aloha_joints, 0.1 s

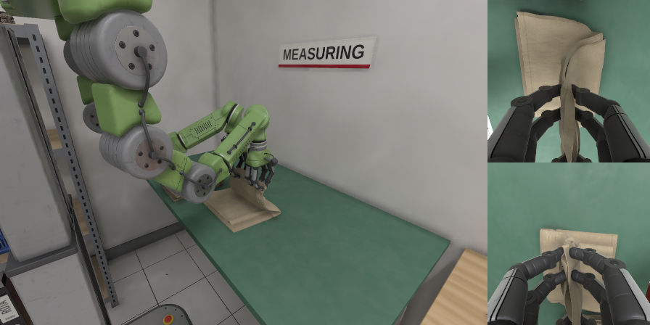R joints -16 0 34 83 119 147 -45, 500 -88 156, 9 0 -100, -100 0 -9, 2, tips 18 -11 145, 18 7 144, -18 9 144, -18 -8 144. L joints -22 0 35 82 120 145 -37, 493 45 154, 10 0 -99, 99 -1 10, 0, tips 18 4 147, 18 -12 146, -18 -10 144, -18 8 146. Torso joints 799. Base. Camera -7 -660 566, 55 74 -39, 80 -60 1
[-0.377, -0.001, 0.614, 1.423, 2.098, 2.522, -0.647, 0.00, 0.018, 0.004, 0.147, 0.018, -0.012, 0.146, -0.018, -0.010, 0.144, -0.018, 0.008, 0.146, -0.272, -0.002, 0.599, 1.455, 2.070, 2.574, -0.779, 0.02, 0.018, -0.011, 0.145, 0.018, 0.007, 0.144, -0.018, 0.009, 0.144, -0.018, -0.008, 0.144, 0.799, 0.000, 0.000, 0.000]

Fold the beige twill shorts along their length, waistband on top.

[-0.377, -0.005, 0.617, 1.427, 2.096, 2.525, -0.650, 0.00, 0.018, -0.027, 0.124, 0.018, 0.033, 0.114, -0.018, 0.029, 0.117, -0.018, -0.034, 0.113, -0.272, -0.006, 0.602, 1.458, 2.068, 2.577, -0.781, 0.00, 0.018, 0.017, 0.128, 0.018, -0.029, 0.117, -0.018, -0.029, 0.117, -0.018, 0.030, 0.118, 0.799, 0.000, 0.000, 0.000]
